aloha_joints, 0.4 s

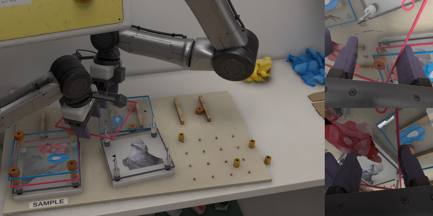R joints -7 35 -48 128 33 -95 6, 170 -131 931, -21 17 -96, 76 -59 -27, 57. L joints -9 12 -80 118 -17 -93 -51, 84 -66 931, 21 -16 -96, -76 59 -27, 57. Torso joints 634. Base. Camera -801 46 1628, 76 -26 -60, -33 -94 0
[-0.155, 0.201, -1.401, 2.061, -0.300, -1.626, -0.886, 0.61, -0.120, 0.611, -0.842, 2.242, 0.569, -1.654, 0.113, 0.61, 0.634, 0.000, 0.000, 0.000]

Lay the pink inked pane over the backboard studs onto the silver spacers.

[-0.312, 0.041, -1.421, 1.899, -0.548, -1.644, -0.593, 0.60, -0.090, 0.688, -0.965, 2.278, 0.572, -1.671, -0.104, 0.59, 0.634, 0.000, 0.000, 0.000]
